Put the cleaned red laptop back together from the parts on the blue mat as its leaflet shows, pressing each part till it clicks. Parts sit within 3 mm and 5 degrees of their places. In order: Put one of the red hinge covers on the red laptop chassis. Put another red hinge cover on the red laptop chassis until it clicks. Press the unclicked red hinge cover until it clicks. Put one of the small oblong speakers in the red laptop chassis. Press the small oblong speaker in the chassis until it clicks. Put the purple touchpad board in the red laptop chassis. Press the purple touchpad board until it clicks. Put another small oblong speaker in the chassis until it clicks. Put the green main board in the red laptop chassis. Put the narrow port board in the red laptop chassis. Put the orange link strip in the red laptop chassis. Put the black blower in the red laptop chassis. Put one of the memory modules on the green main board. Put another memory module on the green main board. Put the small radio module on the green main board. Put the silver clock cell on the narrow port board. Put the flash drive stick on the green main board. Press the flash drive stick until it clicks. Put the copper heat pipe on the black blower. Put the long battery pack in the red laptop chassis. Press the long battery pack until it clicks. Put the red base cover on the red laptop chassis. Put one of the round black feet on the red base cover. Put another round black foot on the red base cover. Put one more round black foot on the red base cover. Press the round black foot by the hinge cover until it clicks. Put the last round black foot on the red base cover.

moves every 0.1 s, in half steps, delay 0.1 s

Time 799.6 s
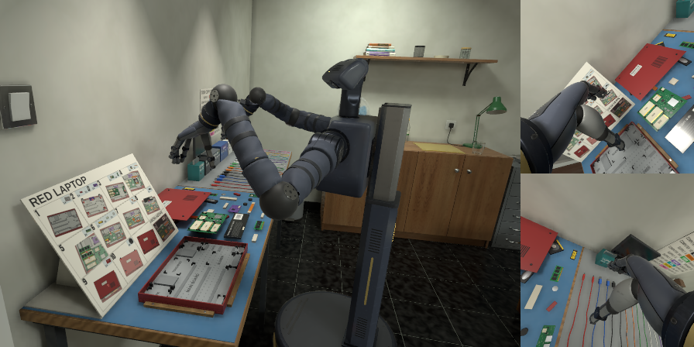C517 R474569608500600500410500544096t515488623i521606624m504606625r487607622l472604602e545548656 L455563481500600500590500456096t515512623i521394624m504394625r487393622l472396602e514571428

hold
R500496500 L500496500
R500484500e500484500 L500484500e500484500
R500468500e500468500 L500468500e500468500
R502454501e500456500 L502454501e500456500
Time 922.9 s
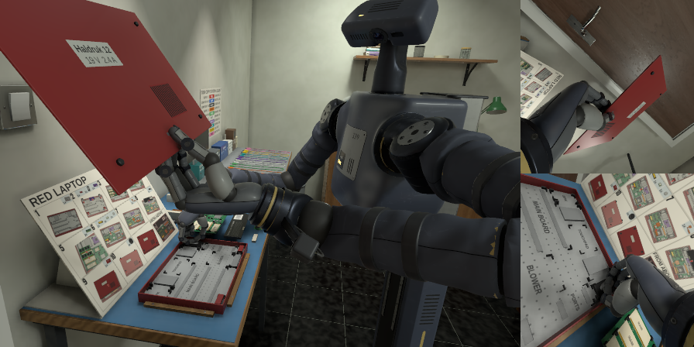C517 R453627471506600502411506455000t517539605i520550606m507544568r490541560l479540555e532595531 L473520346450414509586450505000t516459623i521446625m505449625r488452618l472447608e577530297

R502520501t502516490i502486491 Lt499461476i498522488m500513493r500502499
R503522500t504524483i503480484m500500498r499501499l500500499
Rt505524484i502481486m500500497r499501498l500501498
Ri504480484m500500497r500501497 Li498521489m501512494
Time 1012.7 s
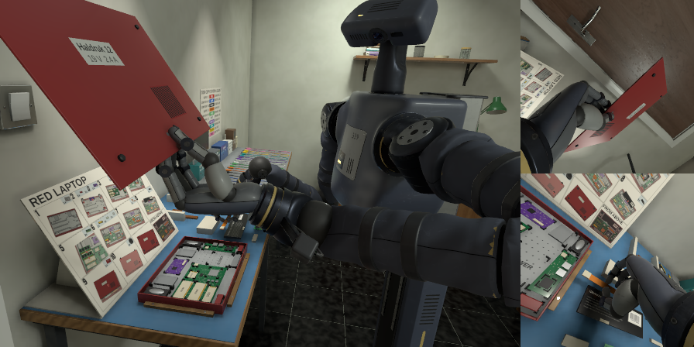C517 R475618486500600500401500516001t518534607i519556608m507545565r490542557l478542552e559609514 L473520346450414509586450505000t515459624i521447625m502449625r489451617l472447608e577530297

R463504406e438508450
R465504408e433500469
R467508415e430490487
R472512428e436486499
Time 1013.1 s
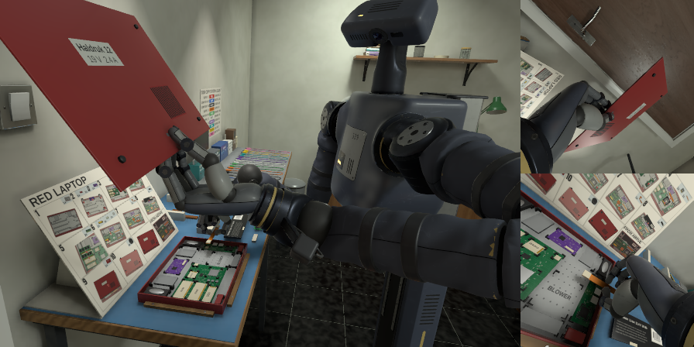C517 R467619465500600500401500516001t518534607i519556608m507545565r490542557l478542552e545609505 L473520346450414509586450505000t515459624i521447625m502449625r488451617l472447608e577531297

R478514446e455490496
R489518469e483496492
R497518488
R500512497
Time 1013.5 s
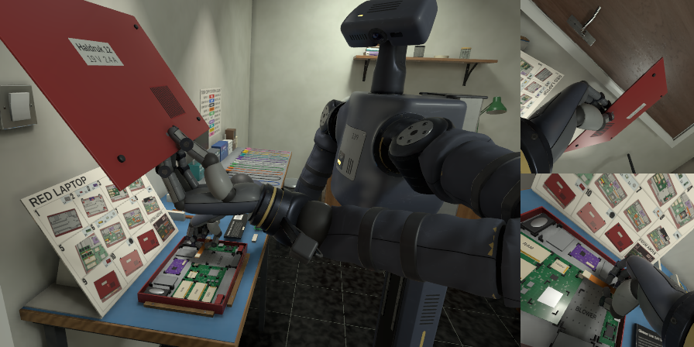C517 R463623454500600500401500516001t518534607i519556608m507545565r490542557l478542552e539608504 L473520346450414509586450505000t515459624i521447625m502449625r488451617l472447608e577530297

Lt502462478m503513493
hold
hold
hold
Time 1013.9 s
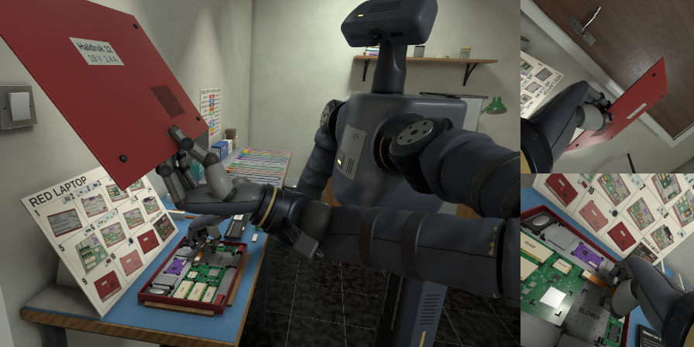C517 R463624454500600500401500516001t518534607i519556608m507545565r490542557l478542552e539608504 L473520346450414509586450505000t515459624i521447625m504449625r489451618l472447608e577530297

R498504503501502498500e492498504
R495510504502504497500e485496506
R496514502502504497500e489496504
R497514500t501503499i501495497
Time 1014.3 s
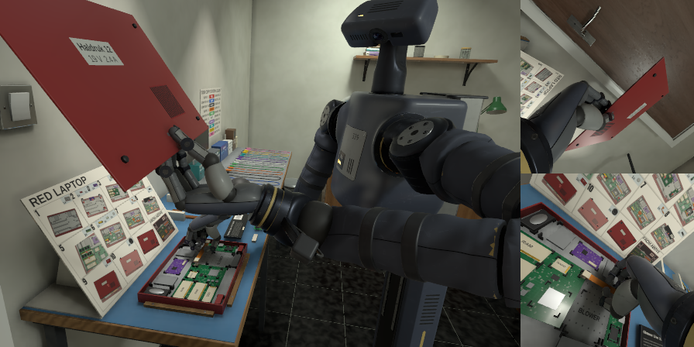C517 R463625455501600501402501518001t518534607i519556608m507545565r490542557l478542552e538607505 L473520346450414509586450505000t515459624i521447625m504449625r489451618l472447608e577531297

R498512499
R500512500
R502510501
R502514501
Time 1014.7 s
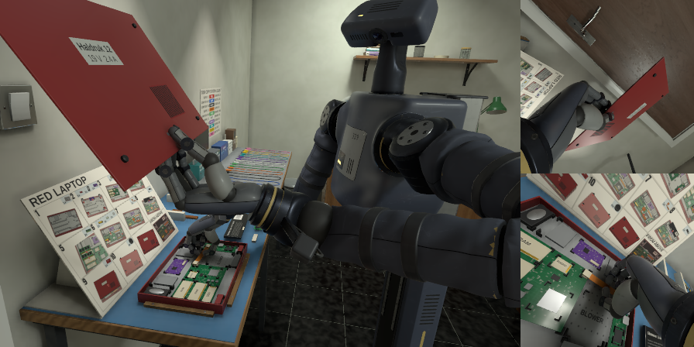C517 R462627454501600501402501518001t518534607i519555607m507545565r490542557l478542552e538607505 L473520346450414509586450505000t515459624i521447625m504449625r489451618l472447608e577530297

R500516500
R500520500
hold
Rt500504499
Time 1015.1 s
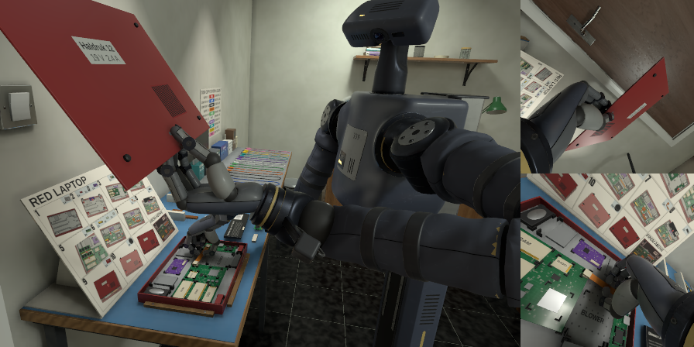C517 R463628454501600501402500518001t518534605i519556607m507545565r490542557l478542552e538607505 L473519346450414509587450505000t515459624i521447625m504449625r489451618l472447608e577530297

hold
R500518503
hold
R499522502
R499524502
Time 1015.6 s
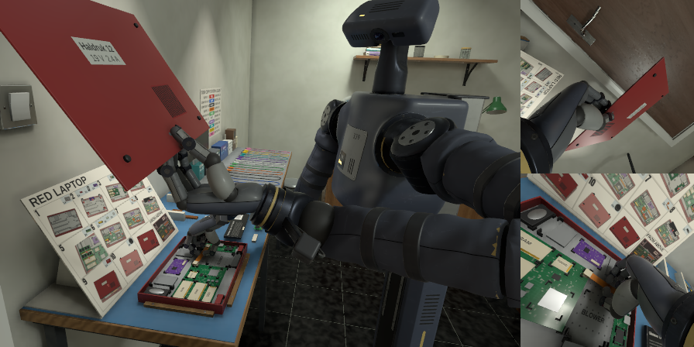C517 R463628454501600501402500518001t518534605i519556607m507545565r490542557l478542552e539607505 L473520346450414509587450505000t515459624i521447625m504449625r489451618l472447608e577531297

hold
R498524503
Lt503462477i498522488m501513493r500501500
hold
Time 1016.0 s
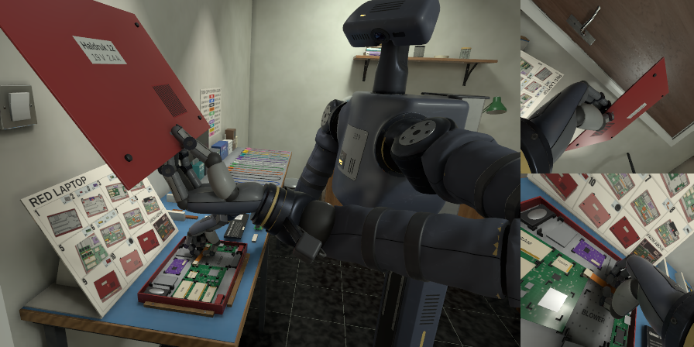C517 R463628454500600501402500518001t518534605i519557606m507545565r490542557l478542552e539607505 L474519346450414509587450505000t515459624i521447625m504449625r488451618l472447608e577531297

R498522503t500503500i500496500
R498508503t500501500i500499500
R499494502t500499500i500501500
R499482502t500497501i500502500
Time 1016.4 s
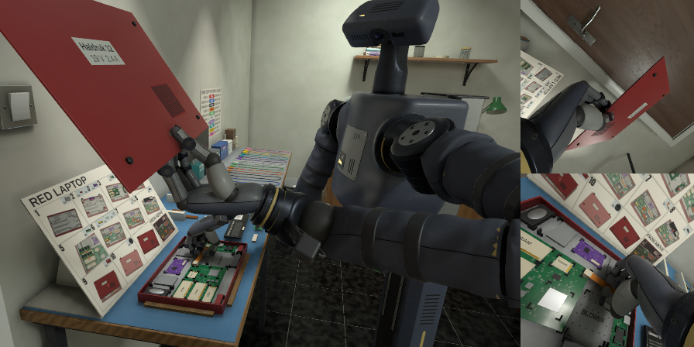C517 R463628454501600501402501518001t518535605i519557607m507545565r490542557l478542552e538607505 L473520346450414509586450505000t515459624i521447625m505449626r488451618l472447608e577531297

R500474503t500496501i500503500
R502482501t500498500i500504500m500500501r500499501l500499501
Rm500499505r500500503l500498504
Rt500501500i499503501m500499507r500500504l500500503 Lr500503499
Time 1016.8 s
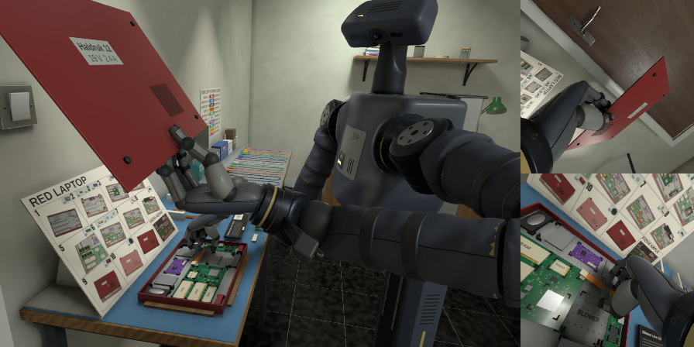C517 R462624455501600501402501518006t518531606i519560607m507545565r490542558l478541553e537607504 L473519346450414509586450505000t515459624i521447625m505449626r488451618l472447608e577531297

Rt500500501r500499503l500500503
Rt500503501i500497501m500500505r500498506l501499505
R503500500499500502500t500505500i501495500
R504502498
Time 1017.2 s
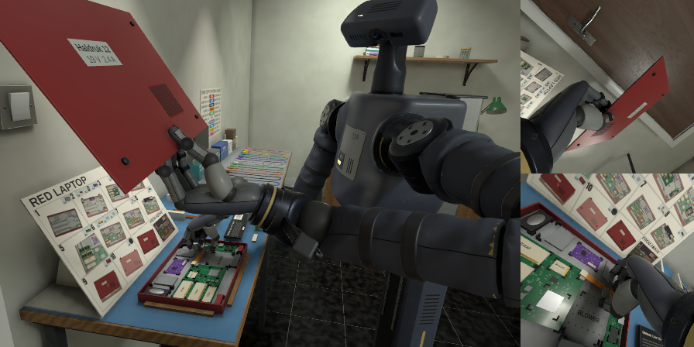C517 R462624455501600501402501518002t518534606i518559608m507543574r490540565l478539559e537607504 L473520346450414509586450505000t515459624i521447625m505449625r488451618l472447608e577530297

R503502500499500502500t500503500i500495500
R503502500499500502500i500495500
R502508501499500502500t500501500i500495500
R502516501t500502500i501496500
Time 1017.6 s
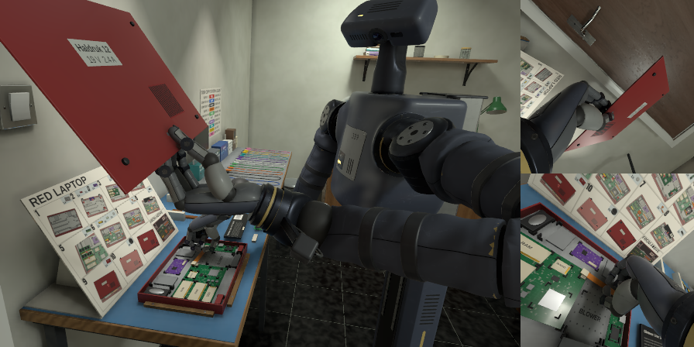C517 R463625454500600500402500518000t518537606i519554608m507543574r490540566l479539560e538607505 L473520346450414509586450505000t515459624i521447625m505449625r488451618l472447608e577531297

R500516500t500503500
R500512500t500504500
R500510500t500504500
R503514500t500500499i500499500
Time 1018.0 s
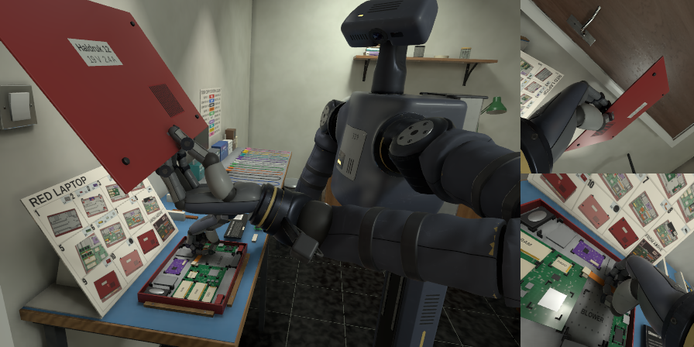C517 R463627454500600500402500518000t517540607i520551607m507544574r490540566l479539560e539608505 L473520346450414509586450505000t515459624i521447625m505449625r488451618l472447608e577530297

R503518500t501509494i501491494m500500498r500501498l500500498
R503520500t503518488i504483488m500500497r500500497l501500497
R503518500t504524483i504478483m500500497
Ri504479484m500500497r500500497l501501497
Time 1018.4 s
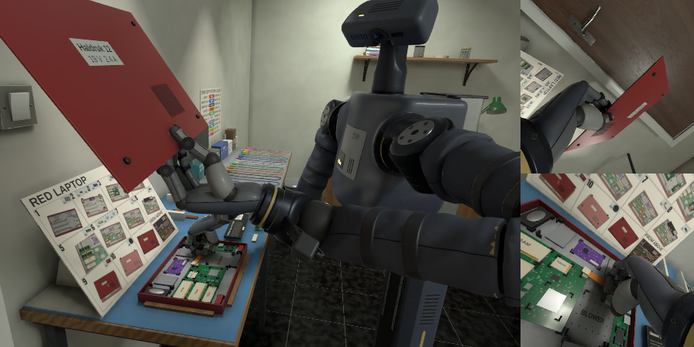C517 R463627454499600499402499518000t517541605i520551606m507544572r490540564l479539557e540608505 L473520346450414509586450505000t515459624i521447625m505449625r488451618l472447608e577530297

Rm500500497r500500497
Rm500500497l501500498
Rm500500497r500500497l500500498
R503524500m500500497l500500498
R503528500m500500497r500501497l500500498
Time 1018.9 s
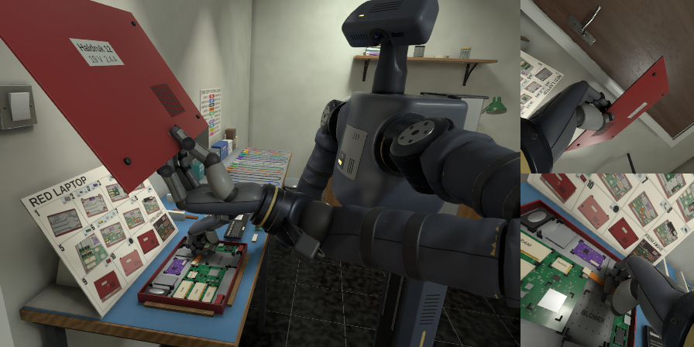C517 R462627454498600499402499518000t517541605i520551606m507544567r490540560l479540554e540608505 L473520346450414509586450505000t515459624i521447625m505449625r488451618l472447608e577531297

R504530501m500500497l500501498 Lt504462478r501503498
Rr500501498
Rm500501498
Rr500501499l500501499
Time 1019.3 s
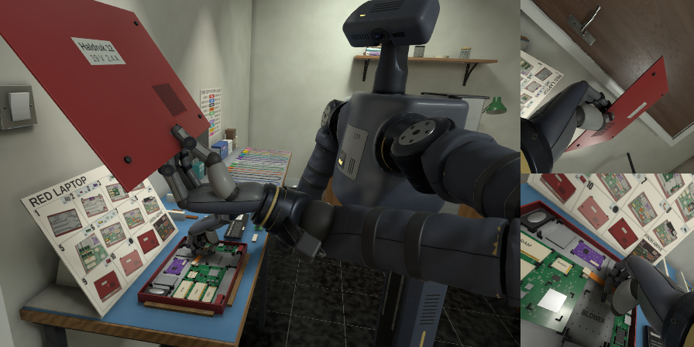C517 R462627454498600499402498518000t517541605i520551606m507544564r490541557l478541552e540608505 L473519346450414509587450505000t515459624i521447625m505449625r489452618l472447608e577531297

R504528501
R504514501r500501499
R504498501r500501499
R503482500i505478483
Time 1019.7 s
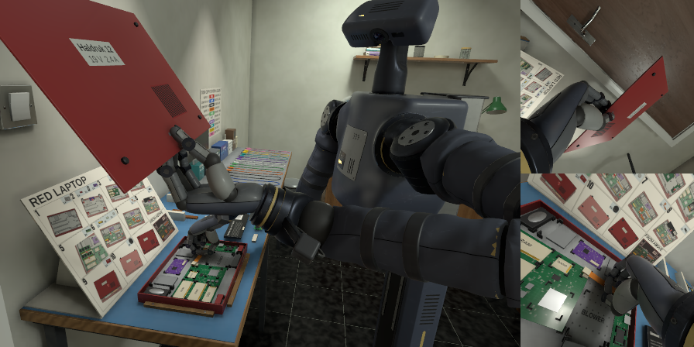C517 R463627454500600499402500518000t517542606i520551607m507545563r490542556l478542551e540608505 L473520346450414509586450505000t516459624i521447625m505449625r489452618l472447608e577531297

R502466501t505523482i505478482r500501499
R502466501t505522483i505480483e482492501
R500476500t504520486i504482486r500501500
R500488500t504521485i504482485m500500501r499500501
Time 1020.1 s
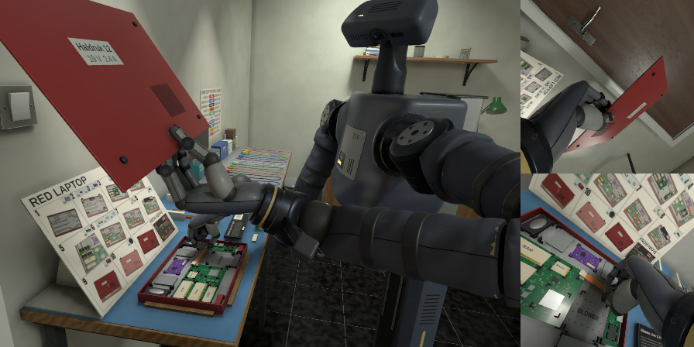C517 R463621454500600500402500518000t517541606i520550607m507545563r490543556l478542551e537607504 L473519346450414509586450505000t516459624i521447625m505449625r489452618l472447608e577530297

hold
Rr500500501l501500501
Rt504519486i504483486m500500499r500501499l500500499
Rt503516489i503486489m500500497r500501498l500501498
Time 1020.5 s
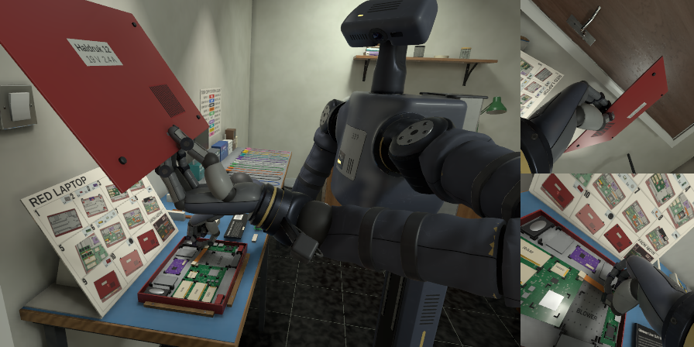C517 R463620454500600500402500518000t517541606i520550607m507545564r490543557l478542552e536607504 L473520346450414509586450505000t516459624i521447625m505449625r489452618l472447608e577530297

Rt503512491i503489491
Rt502508493i502493494m500501497r500501498l500501498
Rt501504496i501497497m500501497r500501498
R498500499500502503500t501502497i501499498m500500499r500500499
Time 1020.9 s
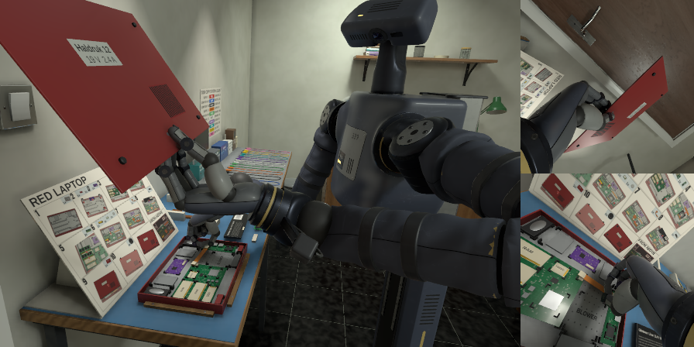C517 R463620454500600500402500518000t517541605i519550607m507545560r490544554l478543549e536607504 L473520346450414509586450505000t516459624i521447625m505449625r489452618l472447608e577530297

R497498498500506503500t500495499i500507500m500499505r500497502l500499501
R497504498500508503500t500488502i499515502m499498511r500499507l501498506
R498516499t500485502i499517502m499499513r500497512l501496510
R500518500t500490501i498511501
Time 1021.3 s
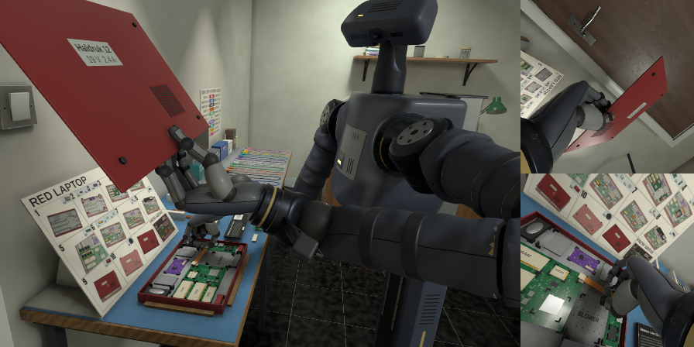C517 R462622454498600500403498522008t517530606i519564608m506543569r490541561l478540554e537607503 L473520346450414509586450505000t516459624i521447625m505449625r489452618l472447608e577530297

Rt500496500i499504500m500500505r500499505l501499505
R499502502i499500500
Rt500501500
Rt500501500i500499500
Ri500499500
